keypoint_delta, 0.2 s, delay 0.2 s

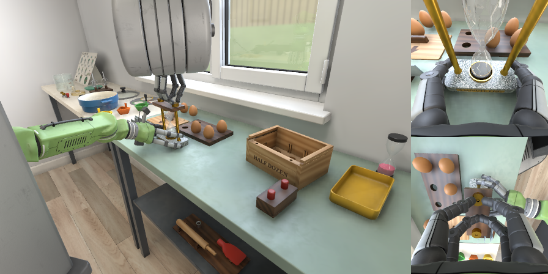R -131 211 772, 0 100 1, -69 0 -72, 9, tips 20 -14 144, 18 12 145, -18 5 142, -18 -5 142. L -160 360 792, 66 42 62, 69 1 -73, 103, tips 18 64 148, 18 -55 151, -18 -73 146, -18 79 144. Base. Camera 390, -2 43 90, 100 4 0

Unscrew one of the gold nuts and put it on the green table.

R498503483477499499523499501t499525486i500463476m500470479r500530479 L500500500490499511511500489t500500500i500510501m500519505r500474508 B500500500
